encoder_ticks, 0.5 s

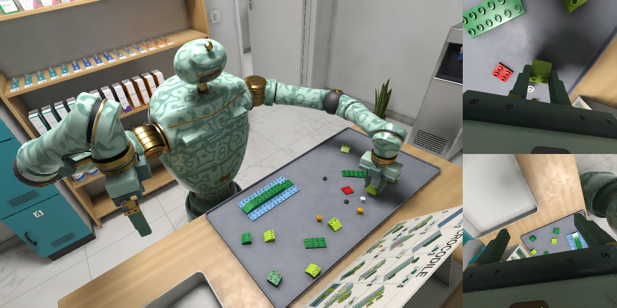R joints 159 60 -109 95 -130 159 -105, 440 -365 1152, -1 -1 -100, -96 29 0, 110. L joints 93 41 -74 73 -141 118 86, 624 305 847, 0 0 -100, 100 8 0, 30. Torso joints 202. Base. Camera 855 -390 1542, -66 42 -62, 61 78 -13
3855,2727,813,3125,570,3856,852,110,3104,2513,1209,2879,447,3385,3022,30,202,0,0,2048

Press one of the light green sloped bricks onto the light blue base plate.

3855,2727,813,3125,570,3856,852,110,3143,2530,1167,3131,494,3419,2871,0,202,0,0,2048
